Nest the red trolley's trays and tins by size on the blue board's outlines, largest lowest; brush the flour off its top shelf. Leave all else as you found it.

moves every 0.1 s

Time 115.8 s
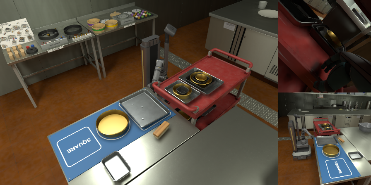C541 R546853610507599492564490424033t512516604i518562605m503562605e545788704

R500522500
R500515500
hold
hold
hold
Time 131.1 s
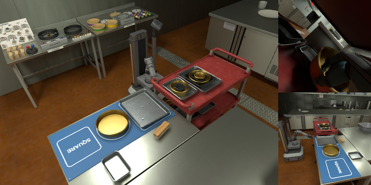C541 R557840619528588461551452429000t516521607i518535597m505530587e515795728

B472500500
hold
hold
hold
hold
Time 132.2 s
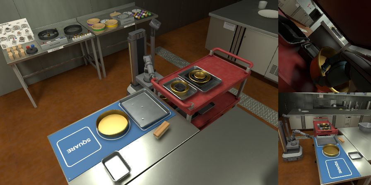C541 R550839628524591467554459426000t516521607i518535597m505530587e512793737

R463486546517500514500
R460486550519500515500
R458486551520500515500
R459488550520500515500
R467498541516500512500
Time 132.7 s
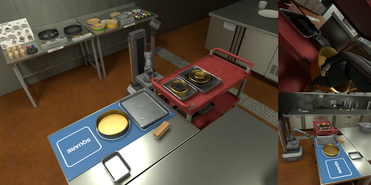C541 R536834648508599490559487420000t516521607i518535597m505530587e514788749

R476507530512500509500
R486511517
R493508508504500503500
hold
hold
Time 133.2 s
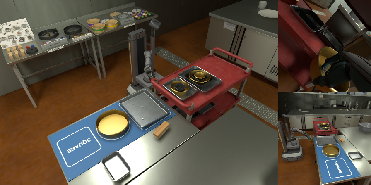C541 R531837654502600498559498419000t516521607i518535597m505530587e514787752

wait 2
R500499500
R500496500e500497500
R500493500e500493500
R500488500e500488500
R500483499e500483500
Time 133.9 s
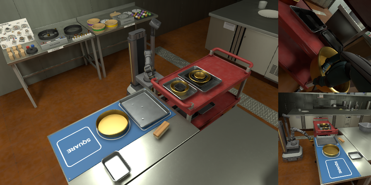C541 R531835654501600498559498419000t516521607i518535597m505530587e514786752

R500478499e500478500
R500474499e500474500
R501470500e500471500
R501466500e500470501
R500464500e500470501
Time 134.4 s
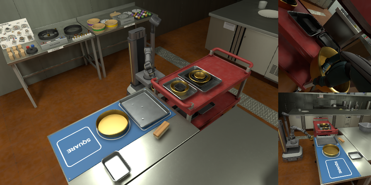C541 R531824654501600498559498419000t516521607i518535597m505530587e514777752

R500466500e500470501
R500467500e500470500
R500468500e500470500
R500468500e500470500
R500470499e500470500
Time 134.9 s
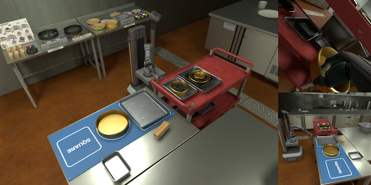C541 R531813654501600498559498419000t516521607i518535597m505530587e514766752

R500470499e500470500
R500471499e500470500
R500470500e500470500
R500470500e500470500
R500470500e500470501
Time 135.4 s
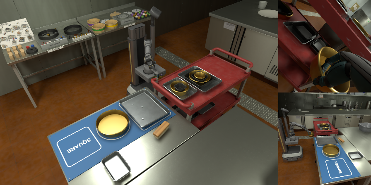C541 R531801654501600498559498419000t516521607i518535597m505530587e514755752

R500469500e500470500
R500469500e500470500
R500469500e500470500
R500470499e500470500
R500471499e500470500
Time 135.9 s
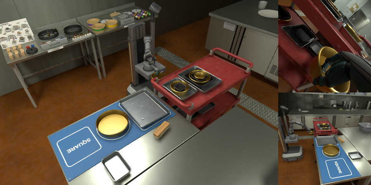C541 R531790654501600498559498419000t516521607i518535597m505530587e514743752

R500471499e500470500
R500469500e500470500
R500469500e500470500
R500470500e500470500
R500471500e500470500
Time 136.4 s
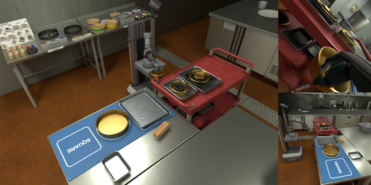C541 R531779654501600498559498419000t516521607i518535597m505530587e514732752

R500470499e500470500
R500469499e500470500
R500470499e500470500
R500470500e500470500
R500470500e500470501
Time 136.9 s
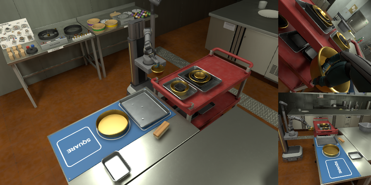C541 R531768654501600498559498419000t516521607i518535597m505530587e514721752

R500470500e500470501
R500469500e500470500
R500470500e500470500
R500469499e500470500
R500470499e500470500
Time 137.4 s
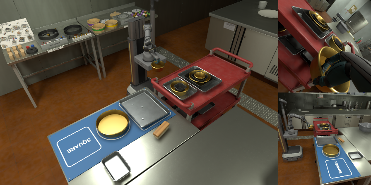C541 R531757654501600498559498419000t516521607i518535597m505530587e514710752

R500470499e500470500
R501470500e500470500
R501471500e500470501
R500473500e500470500
R500476500e500470500
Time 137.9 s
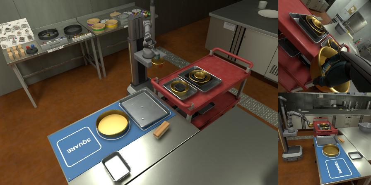C541 R531746654501600498559498419000t516521607i518535597m505530587e514699752

R500481499e500475500
R500486499e500482500
R500491499
hold
hold
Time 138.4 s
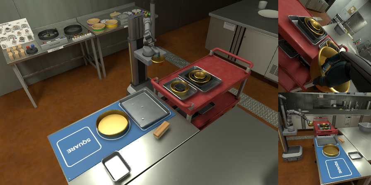C541 R531742654501600498559498419000t516521607i518535597m505530587e514692752

hold
hold
hold
B501499500
B502495500
B503489500
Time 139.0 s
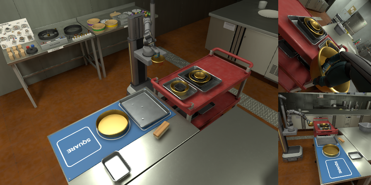C541 R531742653501600498559498419000t516521607i518535597m505530587e514692751

B505482500
B507476500
B510470500
B511465500
B513460500
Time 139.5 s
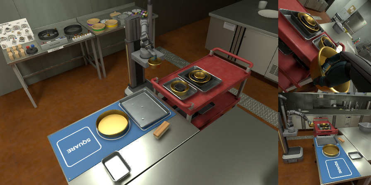C541 R523742643501600498559498419000t516521607i518535597m505530587e506692741

B514455500
B516450500
B517446501
B518441501
B519437500
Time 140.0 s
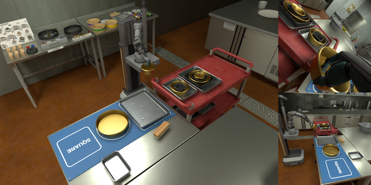C541 R508742622501600498559498420000t516521607i518535597m505530587e491692720

B521434500
B522431500
B523429501
B523426500
B523424500
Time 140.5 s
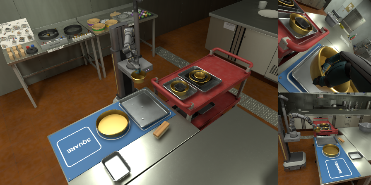C541 R487742593501600498559498420000t516521607i518535597m505530587e470692691

B524423500
B524423500
B525422500
B524422500
B524423501
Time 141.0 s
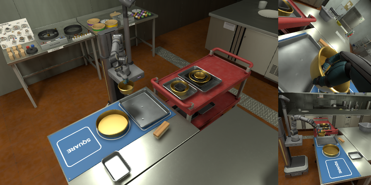C541 R460742557501600498559498420000t516521607i518535597m505530587e446692659

B524424501
B523426501
B523428500
B522431500
B521433500
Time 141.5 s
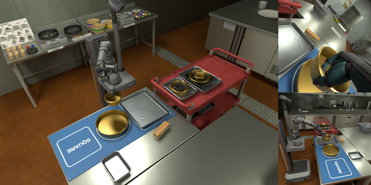C541 R439742527501600498559498420000t516521607i518535597m505530587e423692628

B519436500
B518440500
B518445500
B517449500
B515454500
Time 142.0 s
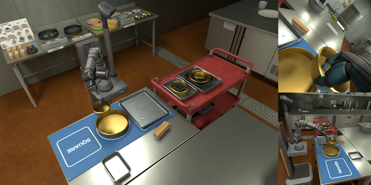C541 R423742505501600498559498420000t516521607i518535597m505530587e405692603

B512458500
B511464500
B509469500
B508476501
B506481501
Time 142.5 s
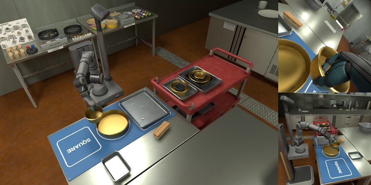C541 R411742490502600498560498420000t516521607i518535597m505530587e394692589

B504487500
hold
B506496500
B518493500
B533487500
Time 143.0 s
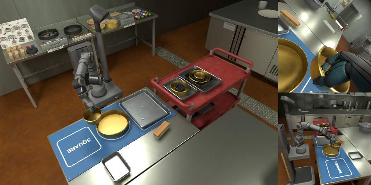C541 R411741485501600498560497420000t516521607i518535597m505530587e393692584

B542483500
B542483500
B532487500
B516494500
hold
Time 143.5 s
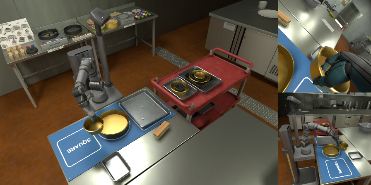C541 R415742467501600499560498420000t516521607i518535597m505530587e398692566

hold
hold
hold
hold
hold
R510504497
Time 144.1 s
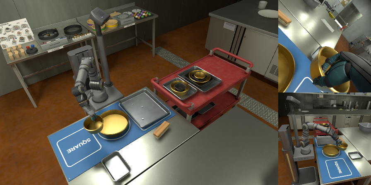C541 R415742468501600498560498420000t516521607i518535597m505530587e397692567

R522509495
R539517491501500501500
R552523488
R562527486501500502500
R567530485501501502500
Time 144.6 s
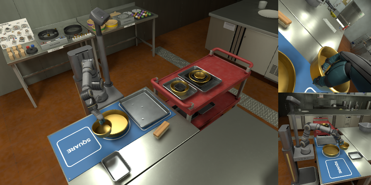C541 R430749464500600500559500420000t516521607i518535597m505530587e399694562

R569530485501501501500
R569530485501501501500
R570530484501500501500
R570530484501500501500
R569531484501500501500
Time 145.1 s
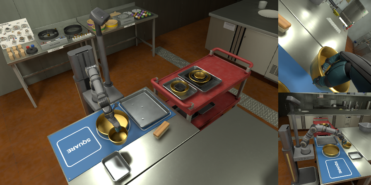C541 R456760458498600502559503419000t516521607i518535597m505530587e407700549

R567532485501501501500
R560539487501501501500
R550546489
R534548493
R518544496500500500500
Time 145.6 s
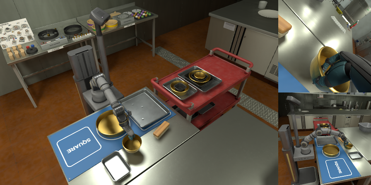C541 R475774453497600504558505419000t516521607i518535597m505530587e419712538

R507530498
R502517500
hold
hold
hold
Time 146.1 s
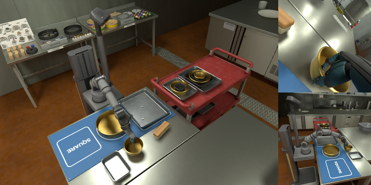C541 R477782453497600504558505419000t516521607i518535597m505530587e421715536

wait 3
R499499500
hold
hold
R499506500
R499513500
R499518499499499500500
R499518498497499499500
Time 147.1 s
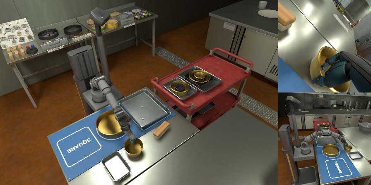C541 R476785453497600503558504419000t516521607i518535597m505530587e421715535

R500513498
R500508499498500499500
hold
hold
hold
hold
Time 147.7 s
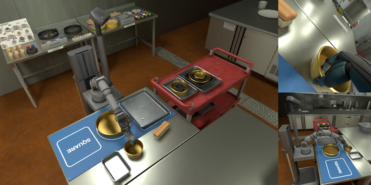C541 R476788452498600501559502419000t516521607i518535597m505529587e421716535

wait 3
R500501499
hold
hold
R500500500
hold
hold
R500499500t498513497i499497498m500502503
Rt499504499i500499499m500501501
R500498500t500499500i501500500m500501500
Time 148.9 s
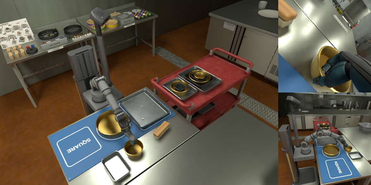C541 R476788452498600501559502419000t516522606i517535597m505531588e421716535

R500497500t500497500i502501500
R500488500t500497500i501502500m500501499
R500478500t500497500i501503501
R499467500t499496499i503509504m499510508
R498458501t498498499i502515506m499516513
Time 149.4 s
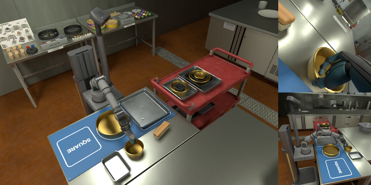C541 R476783452498600501559502419006t516517606i520539598m505533588e421715536

R496445505t498501498i501515506m499518514
R494434508500500499500t498503498i498512504m500514508
R493425511t498504499i498507502m500511506
R492424512499500498500i498505501m500508504
R493431511i498503501
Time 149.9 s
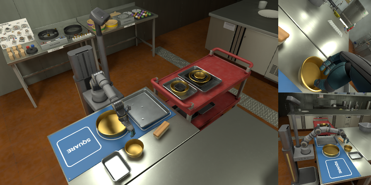C541 R475760455499600501559501419023t513520604i519556605m504555604e418708541

R493443510
R495462506
Rm500501500
hold
hold
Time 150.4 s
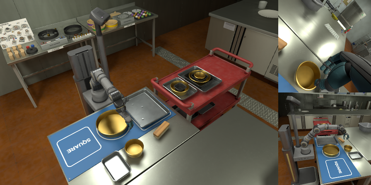C541 R473746457500600500559500419024t513521605i518557605m504557605e416705544

hold
R500500500
B499501500
B491504499
B477511498
B463518497
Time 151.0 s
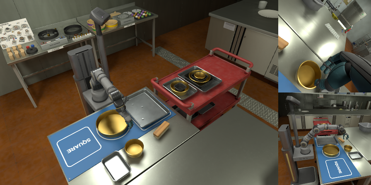C541 R472746460500600500558501419024t513521605i518557605m504558605e416705548

B455522496
B456521496
B465516497
B481509499
B494505500
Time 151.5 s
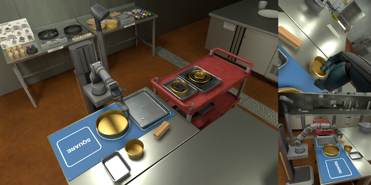C541 R467745481500600500558500418024t513521605i518557605m504558605e411705568

B500507500
B499513500
B497520500
B495526500
B494532500
